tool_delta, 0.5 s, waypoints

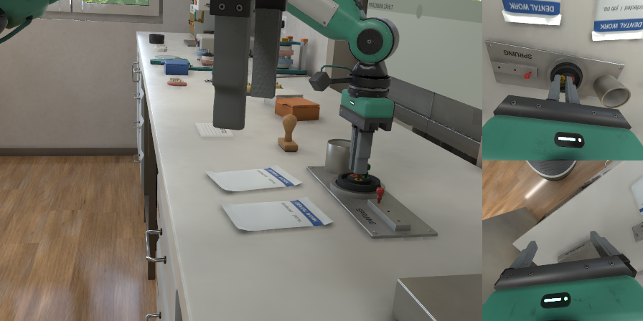R 10 80 419, 0 100 0, 23 0 97, 110. L 215 279 888, 0 100 -1, -18 1 98, 11. Camera 1234, 2 30 95, 100 -6 0

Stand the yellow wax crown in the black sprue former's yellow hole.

R500500500500500500500 L500500503500500500513
